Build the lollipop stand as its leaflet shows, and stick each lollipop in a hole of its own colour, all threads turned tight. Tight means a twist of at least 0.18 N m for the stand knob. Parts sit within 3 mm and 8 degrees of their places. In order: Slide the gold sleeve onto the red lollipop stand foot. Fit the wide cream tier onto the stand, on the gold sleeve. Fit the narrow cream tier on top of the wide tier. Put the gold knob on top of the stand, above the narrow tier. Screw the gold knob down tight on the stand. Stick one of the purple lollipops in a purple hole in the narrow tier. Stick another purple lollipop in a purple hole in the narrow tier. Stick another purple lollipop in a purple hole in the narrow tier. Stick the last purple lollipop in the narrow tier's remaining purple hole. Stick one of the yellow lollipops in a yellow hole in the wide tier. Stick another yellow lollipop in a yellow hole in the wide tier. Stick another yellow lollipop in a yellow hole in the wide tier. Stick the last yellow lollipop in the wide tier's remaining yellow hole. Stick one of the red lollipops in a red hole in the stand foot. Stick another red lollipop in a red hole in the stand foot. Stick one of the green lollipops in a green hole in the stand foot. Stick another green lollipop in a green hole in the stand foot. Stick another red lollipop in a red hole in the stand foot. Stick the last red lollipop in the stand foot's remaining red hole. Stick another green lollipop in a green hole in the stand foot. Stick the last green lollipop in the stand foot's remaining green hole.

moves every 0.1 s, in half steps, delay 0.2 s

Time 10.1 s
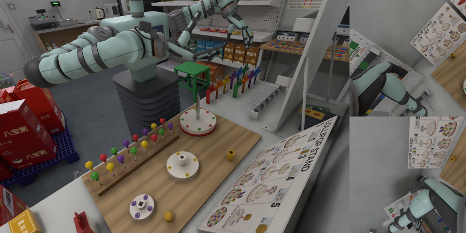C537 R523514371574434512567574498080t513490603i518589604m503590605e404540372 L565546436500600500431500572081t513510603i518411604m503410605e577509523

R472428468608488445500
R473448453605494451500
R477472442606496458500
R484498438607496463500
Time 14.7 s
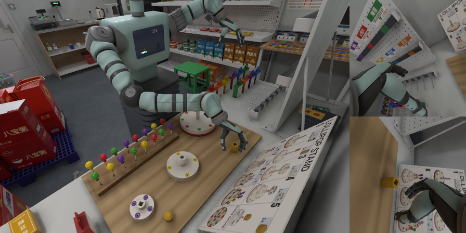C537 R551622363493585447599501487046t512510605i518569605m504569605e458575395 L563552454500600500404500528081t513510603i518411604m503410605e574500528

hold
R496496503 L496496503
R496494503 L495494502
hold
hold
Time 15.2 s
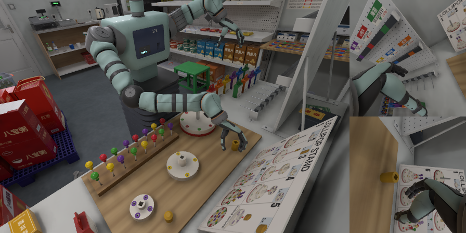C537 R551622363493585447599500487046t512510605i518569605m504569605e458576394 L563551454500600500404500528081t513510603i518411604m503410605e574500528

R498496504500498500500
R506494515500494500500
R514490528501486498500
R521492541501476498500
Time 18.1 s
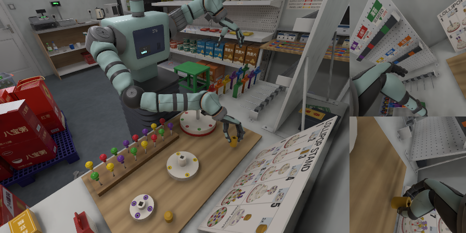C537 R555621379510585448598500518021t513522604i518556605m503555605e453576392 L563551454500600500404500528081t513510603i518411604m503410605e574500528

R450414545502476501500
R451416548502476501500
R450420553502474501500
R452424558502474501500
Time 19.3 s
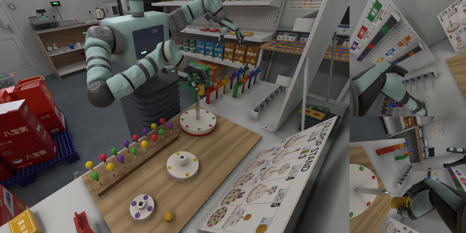C537 R524581417534585459578499563021t513521604i518556605m503554605e437562377 L563551454500600500404500528081t513510603i518411604m503410605e574500528

hold
hold
R501500503508502502500
R503506504513504505500
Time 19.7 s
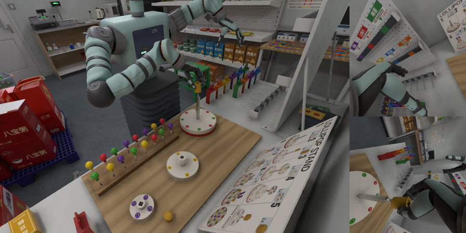C537 R523581419534585460577499564021t513521604i518556605m503554605e437562377 L563551454500600500404500528081t513510603i518411604m503410605e574500528

R502512501
R499518502
R499524502
R497530501
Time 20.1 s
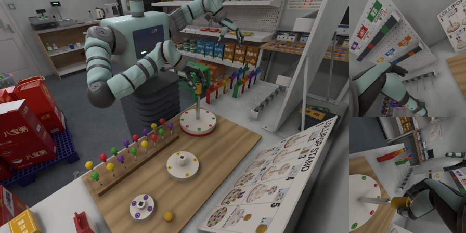C537 R524584420531588465578497562021t513521604i518556605m503554605e436564378 L563551454500600500404500528081t513510603i518411604m503410605e574500528

R497544501
R499558502t501520494i499486495m501494497
R497566501
R497568501
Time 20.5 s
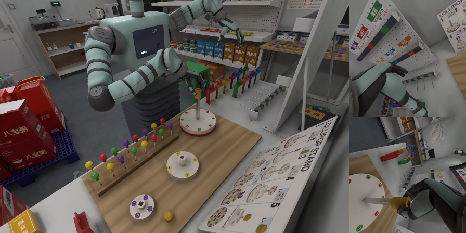C537 R524593420531588465578497562021t513521604i518556605m503554605e434570380 L563551454500600500404500528081t513510603i518411604m503410605e574500528

R497568501
R497568501
R497568501
R497564501
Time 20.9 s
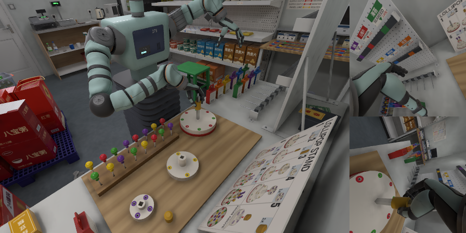C537 R524609420531588465578497562021t512521604i518555605m504555605e429579385 L563551454500600500404500528081t513510603i518411604m503410605e574500528

R497540501
R497518501
hold
R497498501
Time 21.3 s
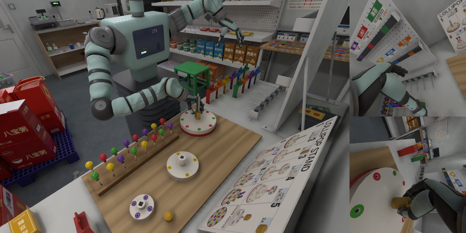C537 R524621420532588465578497562021t512521604i518555605m504555605e427584388 L563551454500600500404500528081t513510603i518411604m503410605e574500528

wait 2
Rt501510498i500493498m500497499
R497496501t501500500i500499500m500499500
Rt500499500i500501500m500501500
Rt500499500i500501500m500502500
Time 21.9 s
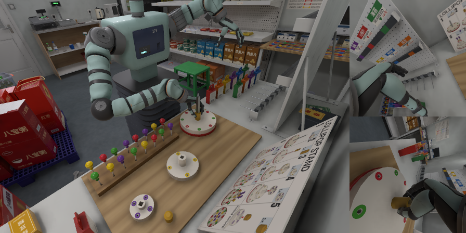C537 R524621420532588465578497562022t512521605i518556605m503555605e427584388 L563551454500600500404500528081t513510603i518411604m503410605e574500528

Rt500498500i500502500m500502500
Rt500497500i500502500m500503500
Rt500492500i500509500m500508500
Rt500491500i500510500m500511500
R496494503t501493500
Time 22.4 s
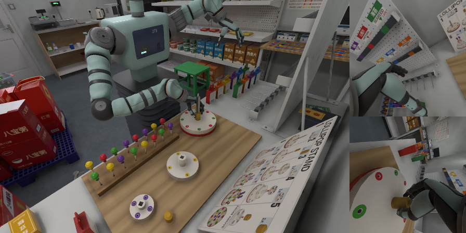C537 R524621420532588465578497562028t512518605i518559606m503559605e427584388 L563551454500600500404500528081t513510603i518411604m503410605e574500528

R495490504
R490476510e497502501
R481462514
R462454515
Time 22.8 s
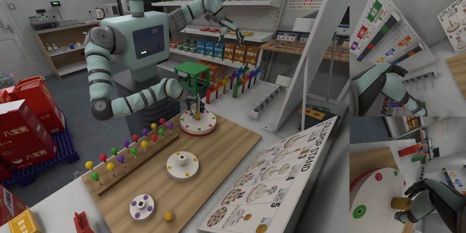C537 R523619421532588464578497562046t513510605i518568606m503569606e427584388 L563551454500600500404500528081t513510603i518411604m503410605e574500528

R445450508502500501500
R438454484504500502500
R440464455503500504500
R451476427504500505500
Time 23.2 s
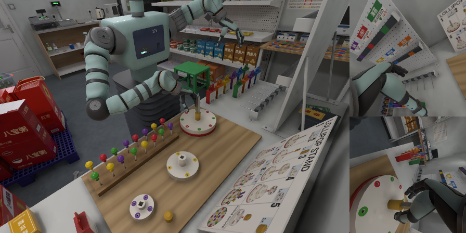C537 R514610422531588465578497562046t513510605i518568606m503569605e419579384 L563551454500600500404500528081t513510603i518411604m503410605e574500528

R463488409506500506500
R475498401505502507500
R483504399505502507500
R488508397506500506500
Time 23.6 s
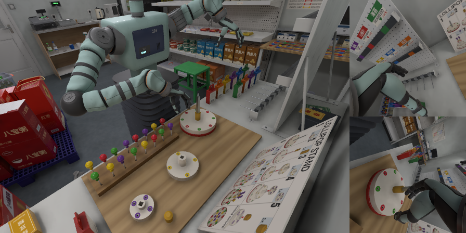C537 R504606405528591468578497562046t513510605i518568606m503569605e406565377 L563551454500600500404500528081t513510603i518411604m503410605e574500528

R493512398504500505500
R493516400503502506500e502490496
R495520401503500506500
R497522402504500505500
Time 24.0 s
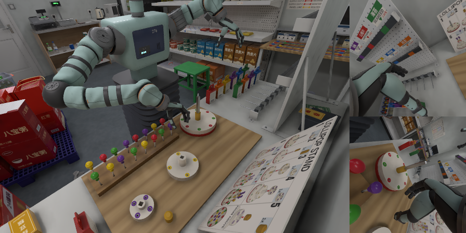C537 R502609382524593472579498562046t513510605i518568606m503569605e403558376 L563551454500600500404500528081t513510603i518411604m503410605e574500528

R499524406504502505500
R499524424
R499518444499500502500
R499508472499500502500
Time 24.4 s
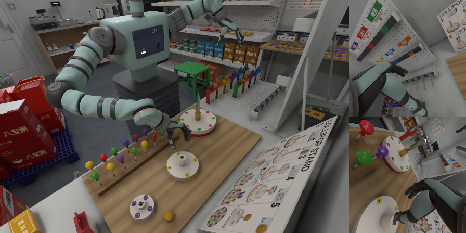C537 R501615361520595476579499561046t513510605i518568606m503569605e408561375 L563551454500600500404500528081t513510603i518411604m503410605e574500528

hold
hold
hold
R499498502
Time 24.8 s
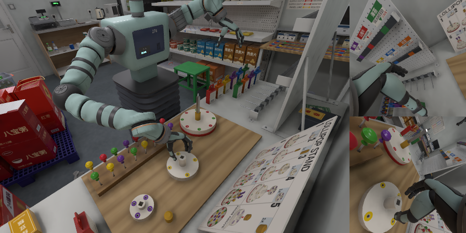C537 R501617355519595476579499561046t513510605i518568606m503569605e409561376 L563551454500600500404500528081t513510603i518411604m503410605e574500528

R499504502t500506500i500495500m500495500
R501514503
R501522503497500501500t500506500i500495500m500495500
R501526503t500505500i500494500m500494500
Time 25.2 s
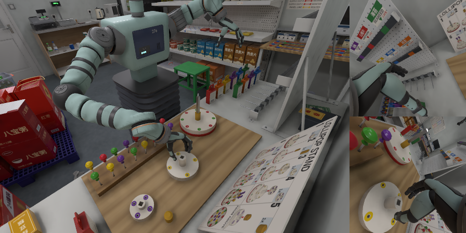C537 R501618355519595476579500561042t513512605i518566606m503567606e410563376 L563551454500600500404500528081t513510603i518411604m503410605e574500528

R498522504t500504500i500494500m500495500
R498514504t500504500i500494500m500494500
R499506502t500504500m500494500
Rt500505500i500500499m500494500
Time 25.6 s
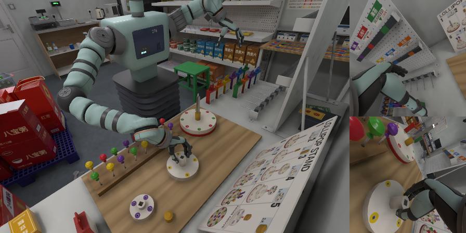C537 R501624356519595475579500561029t513518605i518560606m503560606e411565377 L563551454500600500404500528081t513510603i518411604m503410605e574500528

Rt499500500m500497500
Rt500510497i499492498m500497498
Rt502519494i499485497m500494497
Rt502520494
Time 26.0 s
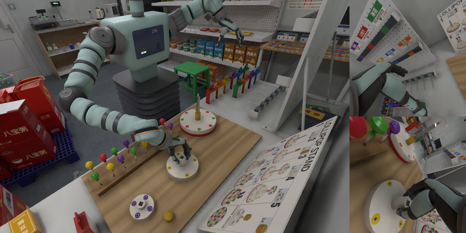C537 R501625356519595475579501561026t513519605i518559605m503557606e411566377 L563551454500600500404500528081t513510603i518411604m503410605e574500528

R500490504m501493498
R502476508
R507456520500502500500t502520494i499486496
R513438542500504500500m500493497
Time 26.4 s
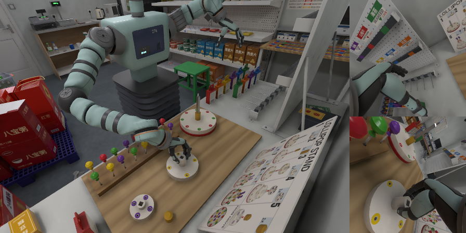C537 R502624356519595475579501561023t513521604i518557606m503556605e410565377 L563551454500600500404500528081t513510603i518411604m503410605e574500528

R517426555500506500500t502522493i499485495
R522420563500508500500t502525491i500483494m500492496
R525418566501510498500t503526491i500482494m500492497
R524418568503512499500
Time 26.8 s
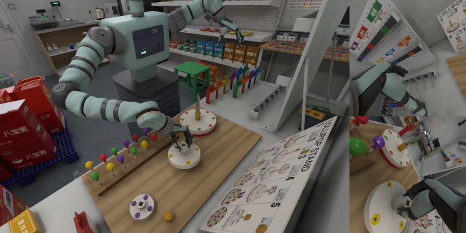C537 R505610365518595474581501558023t513521604i517557605m503556605e409556374 L563551454500600500404500528081t513510603i518411604m503410605e574500528

R523420570502512501500
R525420571500512500500m501492497
R526424574500512500500
R525428575503510499500
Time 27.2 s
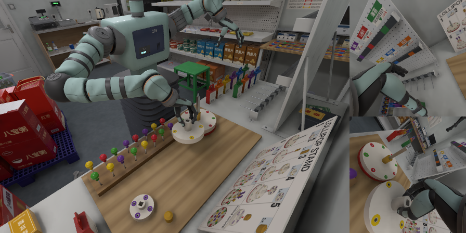C537 R511591382515595472587501549022t513521604i519556605m503555605e413548371 L563551454500600500404500528081t513510603i518411604m503410605e574500528

R526434581503510499500
R528442586500512500500
R529460592500510500500
R531482597503508499500
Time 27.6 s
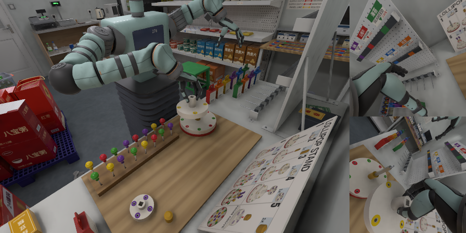C537 R516578397513595471590501543022t513521604i519556605m503555605e425541370 L563551454500600500404500528081t513510603i518411604m503410605e574500528

R528498591503508499500
R520506571500506500500
R512506545
R503500520
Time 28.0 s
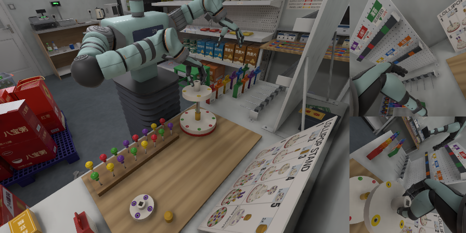C537 R523575416511595471593500536022t513521604i519556605m503555605e442539373 L563551454500600500404500528081t513510603i518411604m503410605e574500528

hold
hold
hold
R496498498505504498500
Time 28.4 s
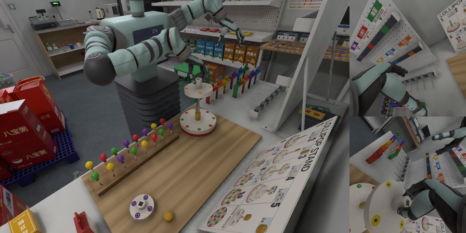C537 R524576420511595471593501536022t513521604i519556605m503555605e444540374 L563551454500600500404500528081t513510603i518411604m503410605e574500528

R497502496511506497500
R497508496508504498500
R497516501
R497522501
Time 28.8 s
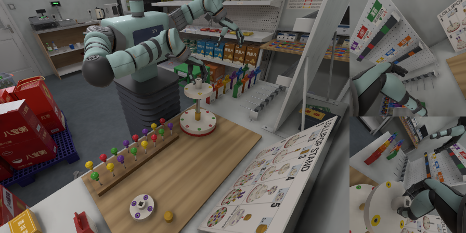C537 R524578419511596475594497533022t513521604i519556605m503555605e442542374 L563551454500600500404500528081t513510603i518411604m503410605e574500528

R497530501
R499542502t504526490i498482493
R499554502
R497560501
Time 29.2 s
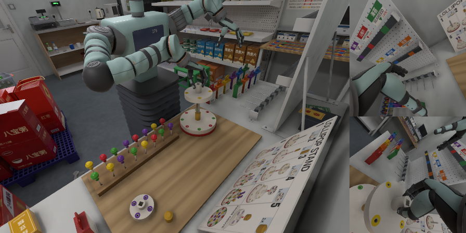C537 R524585419511596476594497533022t513521604i519556605m503555605e441548374 L563551454500600500404500528081t513510603i518411604m503410605e574500528

R497560501500500500500
R497560501
R499558502
R499538502
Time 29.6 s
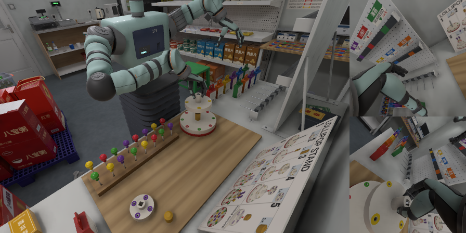C537 R524598419511596476594498533022t514521604i519557605m503555605e440558376 L563551454500600500404500528081t513510603i518411604m503410605e574500528

R497516501
R497504501
hold
hold
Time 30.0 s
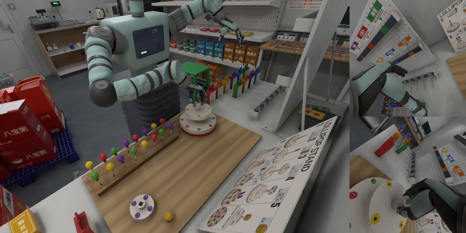C537 R524606420511596476594498533022t514521604i519557605m503555605e439562378 L563551454500600500404500528081t513510603i518411604m503410605e574500528

Rt501513497i499490497m500496499
Rt501500500i500499500m500499500
R497496501t500499500i500501500m500501500
Rt500499500i500502500m500502500
Rt500499500i500502500m500502500
Rt500498500i500502500m500503500
Rt500492500i500508500m500508500
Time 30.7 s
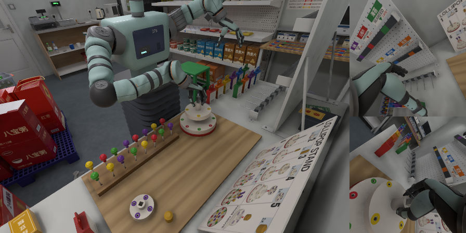C537 R524605420511596476594498533027t514519604i519559606m503558606e439562377 L563551454500600500404500528081t513510603i518411604m503410605e574500528

Rt499492500i499509500m500509500
R499494502t499494500i499506500
R499490502
R496480503
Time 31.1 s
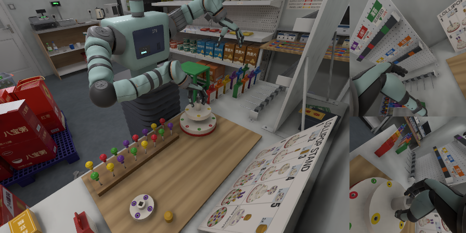C537 R524605420511596476594498533042t513512604i518568606m503566606e439562377 L563551454500600500404500528081t513510603i518411604m503410605e574500528

R497472496
R501468469502502501500
R501468441502506501500
R488476418502508501500
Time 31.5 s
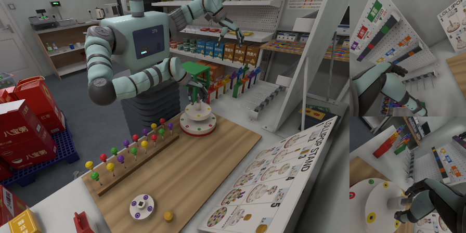C537 R524600417510597476595498532044t513511604i518568606m503567606e438558376 L563551454500600500404500528081t513510603i518411604m503410605e574500528

R474486403504510502500
R460496403504510502500
R451506407504512502500
R446512408504512500500
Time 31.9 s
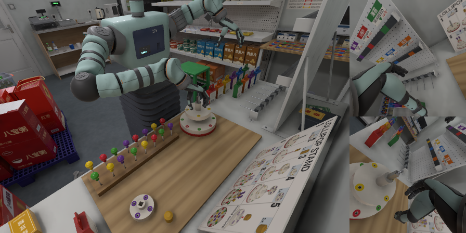C537 R519598397508597478597498526044t513511604i518568606m503567606e426551372 L563551454500600500404500528081t513510603i518411604m503410605e574500528

R445518410504512502500
R444520412504514502500
R443520413504514502500
R443522413504514502500
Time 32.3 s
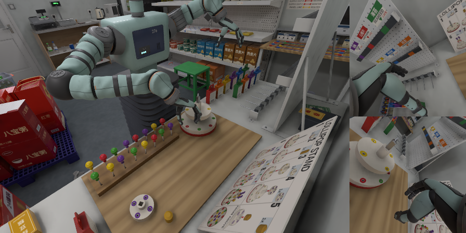C537 R507602376505598481599498516044t513511604i518568606m503567606e410548372 L563551454500600500404500528081t513510603i518411604m503410605e574500528

R443524413506514501500
R442526415506514501500
R442526415504514502500
R442526415504512502500
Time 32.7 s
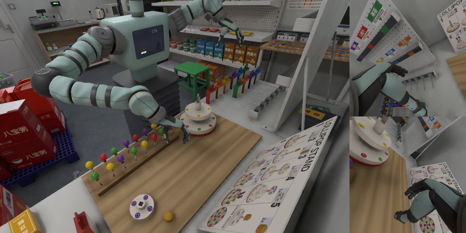C537 R494608357502599485600499505044t513511604i518568606m503567606e401546373 L563551454500600500404500528081t513510603i518411604m503410605e574500528

R444526416504512500500
R443528418503512499500
R443528418502512501500
R441528417502512501500
